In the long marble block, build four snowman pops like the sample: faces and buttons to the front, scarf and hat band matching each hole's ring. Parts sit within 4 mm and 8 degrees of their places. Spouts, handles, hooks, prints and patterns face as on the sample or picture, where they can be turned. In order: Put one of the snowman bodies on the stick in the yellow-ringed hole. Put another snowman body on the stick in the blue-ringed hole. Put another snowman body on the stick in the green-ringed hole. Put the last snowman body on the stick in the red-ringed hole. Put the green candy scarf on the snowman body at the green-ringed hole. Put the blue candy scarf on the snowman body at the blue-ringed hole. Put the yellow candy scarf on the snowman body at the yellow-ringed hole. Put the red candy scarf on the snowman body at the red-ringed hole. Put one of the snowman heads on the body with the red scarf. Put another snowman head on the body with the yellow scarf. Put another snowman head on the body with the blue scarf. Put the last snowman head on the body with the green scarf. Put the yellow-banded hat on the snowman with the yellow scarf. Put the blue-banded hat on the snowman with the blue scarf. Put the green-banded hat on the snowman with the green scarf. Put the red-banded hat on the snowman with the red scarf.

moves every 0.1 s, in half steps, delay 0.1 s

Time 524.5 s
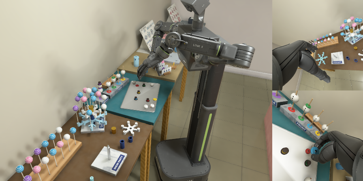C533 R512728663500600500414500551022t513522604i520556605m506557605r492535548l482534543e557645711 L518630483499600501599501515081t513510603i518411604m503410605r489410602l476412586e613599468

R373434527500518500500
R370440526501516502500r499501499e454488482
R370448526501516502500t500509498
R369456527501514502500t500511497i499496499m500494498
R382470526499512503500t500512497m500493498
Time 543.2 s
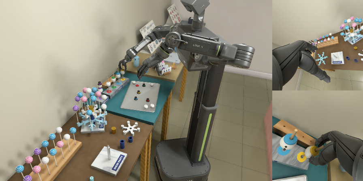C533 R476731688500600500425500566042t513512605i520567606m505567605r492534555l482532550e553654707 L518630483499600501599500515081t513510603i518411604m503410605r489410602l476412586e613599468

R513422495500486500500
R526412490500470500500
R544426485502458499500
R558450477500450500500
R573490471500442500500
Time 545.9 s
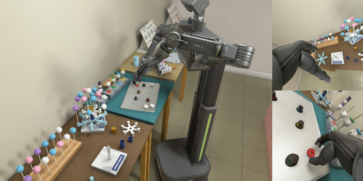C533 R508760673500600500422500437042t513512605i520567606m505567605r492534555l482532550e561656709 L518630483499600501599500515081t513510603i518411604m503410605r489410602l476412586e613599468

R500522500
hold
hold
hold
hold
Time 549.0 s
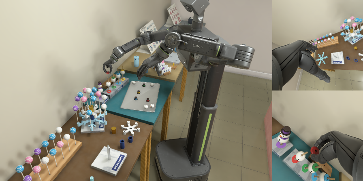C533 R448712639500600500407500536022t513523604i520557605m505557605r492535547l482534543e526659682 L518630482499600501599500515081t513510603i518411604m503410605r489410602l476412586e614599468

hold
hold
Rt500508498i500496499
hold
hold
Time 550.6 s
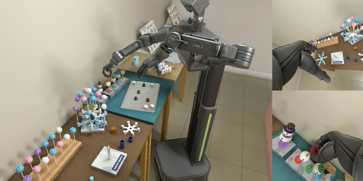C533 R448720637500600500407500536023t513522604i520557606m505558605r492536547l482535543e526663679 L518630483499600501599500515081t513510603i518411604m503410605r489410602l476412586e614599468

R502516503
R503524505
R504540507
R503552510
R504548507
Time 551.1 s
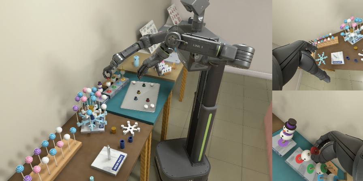C533 R448725638500600500407500536023t513522604i520557606m505558605r492536547l482535543e527665678 L518630483499600501599500515081t513510603i518411604m503410605r489410602l476412586e614599468

R503538505
R502520503
hold
hold
hold
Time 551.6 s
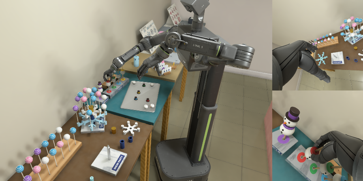C533 R448732638500600500407500536023t513522604i520557606m505558605r492536547l482535543e527667677 L518630483499600501599500515081t513510603i518411604m503410605r489410602l476412586e614599468

Ri499497499
Rt500503499i500499499m500498499
Rt500499500i501500500m500501500
Rt500499500i500501500
Rt500499500i500502500m500502500
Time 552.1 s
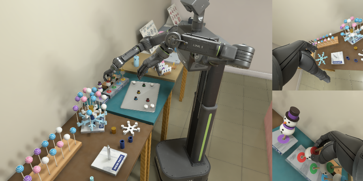C533 R448732638500600500407500536025t513520604i521558605m505559605r492536547l482535543e527667677 L518630483499600501599500515081t513510603i518411604m503410605r489410602l476412586e614599468

Rt500498500i500503500m500502500
Rt500496500i500504500m500504500
Rt500493500i500507500m500507500r500499504l500498502
Rr500499503l500499502
Rt500496500r500498506l500498504
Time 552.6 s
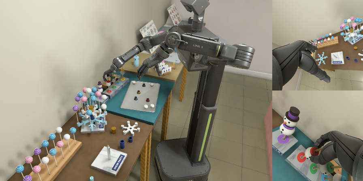C533 R448732638500600500407500536037t513515604i520564605m505565605r492535549l482534544e527667677 L518630483499600501599500515081t513510603i518411604m503410605r489410602l476412586e614599468

Rr500500503
Rr500500503l500500502
Rr500500502l501500501
Rl501500501
Rr500500502l500500501
Rr500500501l500500501
Rl500500502
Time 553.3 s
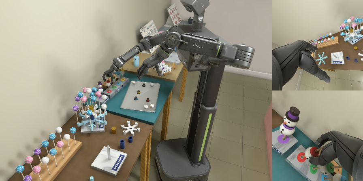C533 R448732638500600500407500536042t512512604i520567605m505567605r492534555l482533550e527667677 L518630483499600501599500515081t513510603i518411604m503410605r489410602l476412586e614599468

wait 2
R503474501
R503448501e493474513
R503424501
R506416499500498500500
R527428487500490500500
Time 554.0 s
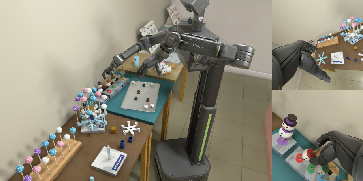C533 R448723638500600500407500536042t512512604i520567605m505567605r492534555l482533550e527663680 L518630483499600501599500515081t513510603i518411604m503410605r489410602l476412586e614599468

R552446471500480500500
R583470452500464500500
R606488439499452498500
R620508431499440498500
R623522429499434498500e530500534
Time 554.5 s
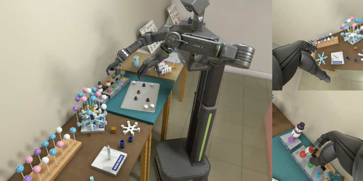C533 R463714630499600500401499515042t512512604i520567605m505567605r492534555l482533550e532661688 L518630483499600501599500515081t513510603i518411604m503410605r489410602l476412586e614599468

R621536430501430497500
R618542432499428498500
R614548434499426498500
R613554435499426498500
R612558438499426498500
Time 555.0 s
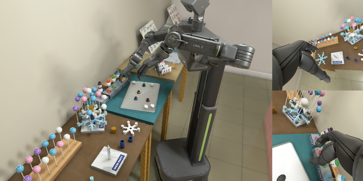C533 R488722615499600501407500463042t513512604i520567605m505567605r492534555l482533550e538663693 L518630483499600501599500515081t513510603i518411604m503410605r489410602l476412586e613599468

R610564439499426498500
R609568437499428498500e500524484
R607574438497430499500e493526474
R602582441497434499500
R595588445499440498500
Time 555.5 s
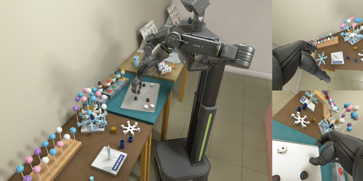C533 R511737601500600501439500421042t513512604i520567605m505567605r492534555l482533550e538668689 L518630483499600501599500515081t513510603i518411604m503410605r489410602l476412586e613599468

R575584458499454498500
R552572474500466500500
R529546486
hold
R504506500
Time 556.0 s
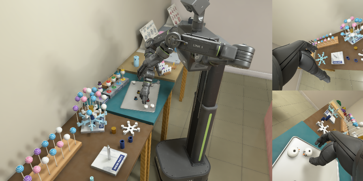C533 R523752594500600501463500407042t513512604i520567605m505567605r492534555l482533550e537675683 L518630482499600501599500515081t513510603i518411604m503410605r489410602l476412586e613599468

hold
hold
hold
R501514497
R500528491
R500540491
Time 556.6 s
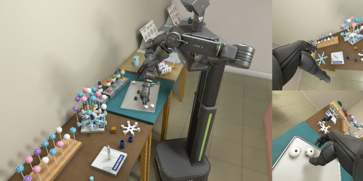C533 R523754594500600500464500407042t513512604i520567605m505567605r492534555l482533550e538676681 L518630483499600501599500515081t513510603i518411604m503410605r489410602l476412586e613599468

R501540493
R499536498
R500528500
R501516502
hold
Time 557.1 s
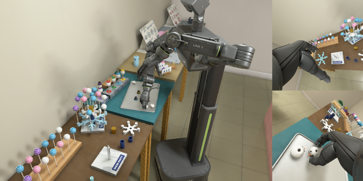C533 R523761592500600500464500407042t513512604i520567605m505567605r492534555l482533550e539680678 L518630482499600501599500515081t513510603i518411604m503410605r489410602l476412586e613599468

R503502501
hold
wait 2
Rt500506500i500494500m500494500
Rt500511500i500489500m500489500
Rt500502500i499499500m500499500
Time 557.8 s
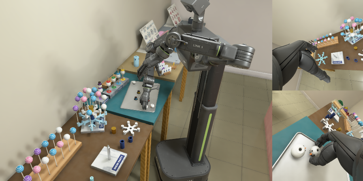C533 R523762592500600500463500407036t513515604i520563605m505564605r492534555l482533550e539680678 L518630483499600501599500515081t513510603i518411604m503410605r489410602l476412586e613599468

Rt501508499i499497499m500497499r500500499l500500499
Rt501514497i499494499m500494498r500500497l500500498
Rt501518495i499490498m500491497l501500498
Rr500500498l501500498
Rt501516496i499491498m500491498r500500498l501500498
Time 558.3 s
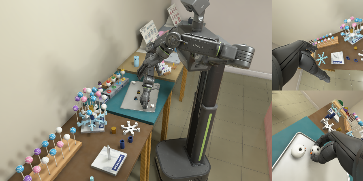C533 R523762592500600500463500407025t513522604i520559605m505560605r492534552l482533548e539680678 L518630483499600501599500515081t513510603i518411604m503410605r489410602l476412586e613599468

R499484503i499491498r500500498
R499458503500502500500r500500498l500500498
R486426512500512500500m500492497r500500498l500500498
R462398526500524500500e492450543
R438388541500536500500r500501498l500501498e491440550
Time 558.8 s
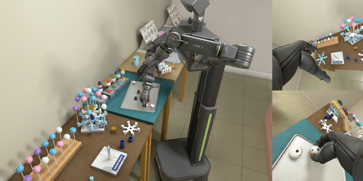C533 R522754593500600500460500408024t513522604i520558605m505559605r492534550l482533545e538675682 L518630482499600501599500515081t513510603i518411604m503410605r489410602l476412586e614599468

R416388555498544501500
R403398565500550500500
R395406570500554500500
R391416572500558500500r499501499l500501499
R387422572500560500500
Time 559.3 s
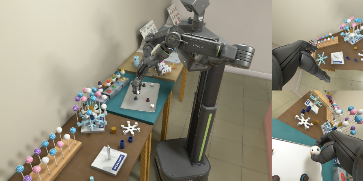C533 R502731605500600500431500428024t513522604i520558605m505559605r492535548l482534544e538663692 L518630483499600501599500515081t513510603i518411604m503410605r489410602l476412586e613599468

R384428576500560500500
R382434577500560500500e485464506
R381440578501558502500
R377444579501556502500
R375452580501554502500
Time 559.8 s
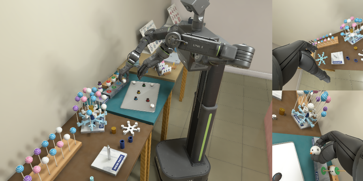C533 R476717622501600500406501465024t513522604i520558605m505559605r491536547l482535543e535656694 L518630483499600501599501515081t513510603i518411604m503410605r489410602l476412586e614599468

R374462581501550502500
R384474576501542502500
R402486563501532502500
R433494544501520502500
R465500524
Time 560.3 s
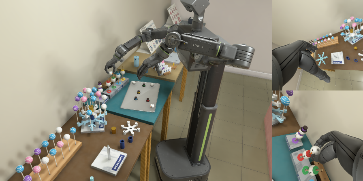C533 R451710637501600500400501497024t513522604i520558605m505559605r491536547l482535543e529654689 L518630483499600501599500515081t513510603i518411604m503410605r489410602l476412586e614599468

hold
hold
hold
hold
hold
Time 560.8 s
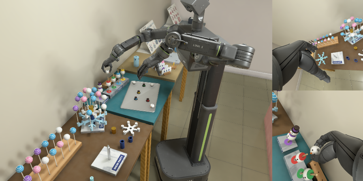C533 R448711639500600500400500499024t513522604i520558605m505559605r491536547l482535543e529655688 L518630483499600501599500515081t513510603i518411604m503410605r489410602l476412586e614599468

hold
R503508498501490502500
R505518497501480502500
R505530497500480500500
R504534500498486501500e501506497
R503530501498492501500
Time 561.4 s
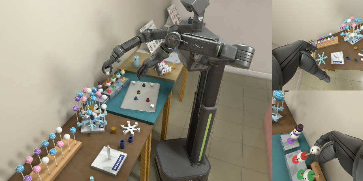C533 R448715638500600500401500489024t513522604i520558605m505559605r491536547l482535543e529656688 L518630483499600501599500515081t513510603i518411604m503410605r489410602l476412586e614599468

R503522501
R502516499
R502512499
R503512501
R503516501
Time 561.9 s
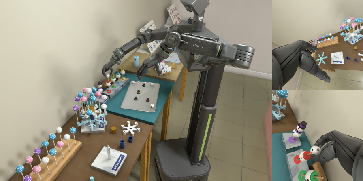C533 R448719638500600500401499487024t513522604i520558605m505559605r491536547l482535543e529657687 L518630483499600501599500515081t513510603i518411604m503410605r489410602l476412586e614599468

R501532502
R502548503
R502550503
R502542503
R501526502t502516495
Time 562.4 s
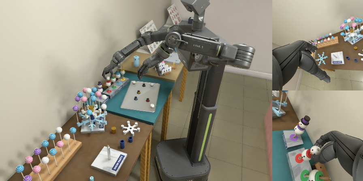C533 R448727638499600500401499487024t513522604i520558605m505558605r491536547l482535543e529660685 L518630483499600501599501515081t513510603i518411604m503410605r489410602l476412586e614599468

hold
hold
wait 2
R503498501
R503494501
hold
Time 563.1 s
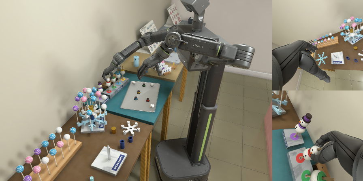C533 R448728638499600500401499487024t513522604i520558605m505558605r491536547l482535543e529661685 L518630483499600501599500515081t513510603i518411604m503410605r489410602l476412586e614599468

R503494501500502500500
R503494501500508500500
R503496501500514500500
R503498501500514500500
hold
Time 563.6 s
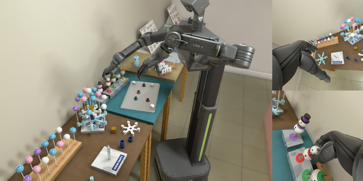C533 R448728638500600500400500493024t513522604i520558605m505558605r491536547l482535543e529661685 L518630483499600501599500515081t513510603i518411604m503410605r489410602l476412586e614599468

R501500502
R501502502
hold
hold
hold
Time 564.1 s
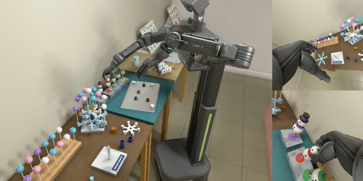C533 R448728638500600500400500495024t513522604i520558605m505558605r491536547l482535543e529662684 L518630483499600501599500515081t513510603i518411604m503410605r489410602l476412586e614599468

hold
hold
R503498501
R504498500
hold
R503498501
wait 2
Rt500508498i500496499m500497499
Rt500500501i500499500m500499500
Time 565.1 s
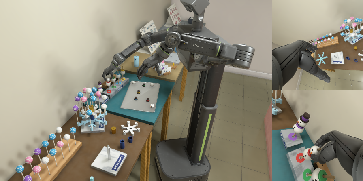C533 R448728638500600500400500495024t513522604i520558605m505558605r491536547l482535543e529662684 L518630483499600501599500515081t513510603i518411604m503410605r489410602l476412586e614599468

Rt500499500i500501500m500501500
Rt500499500i500502500m500502500
Rt500499499i500503500m500502500
Rt500498500i500503500m500503500
Rt500492500i500507500m500507500r500500501l500499503
Rm500506500r500498505
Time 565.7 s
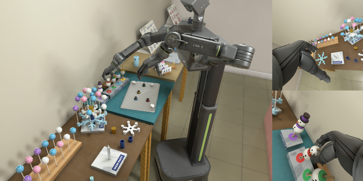C533 R448728638500600500400500495032t513518604i520562605m505563605r491536547l482535543e529662684 L518630483499600501599500515081t513510603i518411604m503410605r489410602l476412586e614599468

Rr500499504l500499505
Rl501499503
Rr500500502l500500502
Rl500500501
Rr500500502l500500501
hold
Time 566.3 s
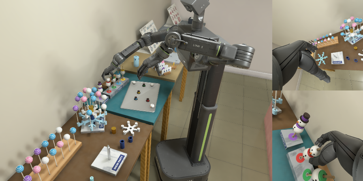C533 R448728638500600500400500495044t513511604i520568605m505568605r491534554l482533549e529662684 L518630483499600501599500515081t513510603i518411604m503410605r489410602l476412586e614599468

Rr500500502l501500501
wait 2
R503472501l500499501
R504446503
R512434505500496500500
R524444510500490500500e511466533
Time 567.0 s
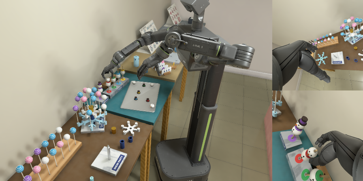C533 R449721639500600500400500494044t513511604i520568605m505568605r491534555l482532550e530659687 L518630483499600501599500515081t513510603i518411604m503410605r489410602l476412586e614599468

R555466520500472500500
R587488534500454500500
R611506544499436498500
R622516547499422498500
R622524547499414498500
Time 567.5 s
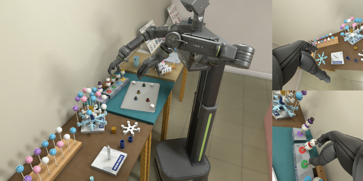C533 R466719645500600500408500460044t513511604i520568605m505568605r491534555l482532550e542651701 L518630483499600501599500515081t513510603i518411604m503410605r489410602l476412586e614599468

R618526544499412498500
R613528543499412498500
R608530543499410498500
R606532542497408499500
R605532540496406500500
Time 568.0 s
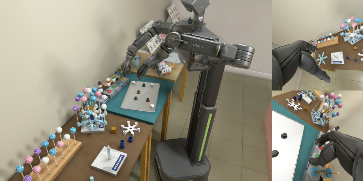C533 R491725655500600501453501412044t513511604i520568605m505568605r491534555l482532550e554645710 L518630483499600501599500515081t513510603i518411604m503410605r489410602l476412586e613599468

R604534539496406500500
R605536538497406499500
R604540539499408498500
R605544540499408498500
R607550541499410498500
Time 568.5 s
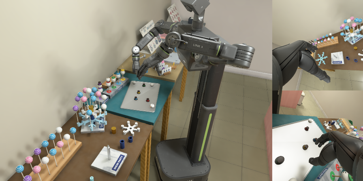C533 R513733663500600500520500402044t513511604i520568605m505568605r491534555l482532550e558645712 L518630483499600501599500515081t513510603i518411604m503410605r489410602l476412586e613599468

R610554542499410498500
R612562541502414499500e498514497
R606568539502420499500
R586570532502434499500
R561564523499450498500
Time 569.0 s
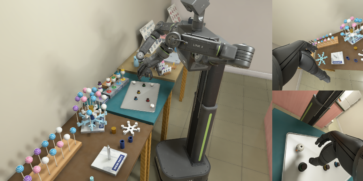C533 R535746672500600500573500431044t513511604i520568605m505568605r491534555l482532550e559649711 L518630483499600501599500515081t513510603i518411604m503410605r489410602l476412586e613599468

R534544511499470498500
hold
R505506502
hold
hold
hold
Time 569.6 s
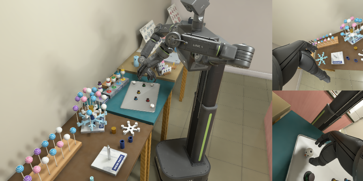C533 R539752673501600499581499441044t513511604i520568605m505568605r491534555l482532550e557652710 L518630483499600501599500515081t513510603i518411604m503410605r489410602l476412586e613599468

R506514499
R510528497
R511540496
R509542495
R505536497501500502500
R503528498
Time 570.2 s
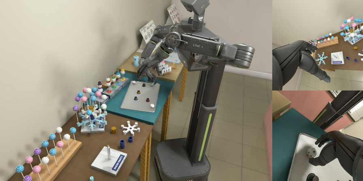C533 R540759672501600499581499441044t513511604i520568605m505568605r491534555l482532550e556657707 L518630483499600501599500515081t513510603i518411604m503410605r489410602l476412586e613599468

R502518499
hold
hold
hold
Rt500503500i500497500m500497500
Rt500508500i500492500m500492500
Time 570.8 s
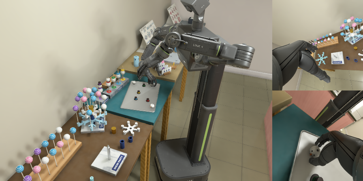C533 R540762672500600500581500441044t513511604i520568605m505568605r491534555l482532550e555659706 L518630483499600501599500515081t513510603i518411604m503410605r489410602l476412586e613599468

Rt500512500i500488500m500488500
Rt500502500i500499500m500499500
Rt500507499i499497499m500498499r500500499l501501499
Rt501514497i499495499m500495498r500500498l501500498
R503494501t501518495i499491498m500491497l501500498
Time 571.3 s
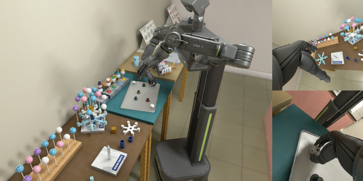C533 R540762672500600500581500441028t513520604i520560605m505560605r491534554l482533550e556659706 L518630483499600501599500515081t513510603i518411604m503410605r489410602l476412586e613599468

R503472501500504500500i499491498r500500498l501500498
R501446502500512500500i499490498m500491498r500500498l501500498
R498412501500530500500r500500498l500500498
R495388503500546500500r500500498l500500498
R490372503500562500500
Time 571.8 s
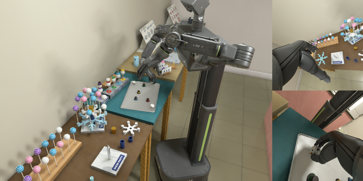C533 R540752673500600500574500433024t513522604i520558605m506558605r492534551l483533546e561649712 L518630483499600501599500515081t513510603i518411604m503410605r489410602l476412586e613599468

R486370503500572500500t501516496i499492498m499492497r500500498l500500498
R480372504497578499500
R472376507497582499500
R464382509497584499500r500501498l500501499
R456388511500584500500e571424504
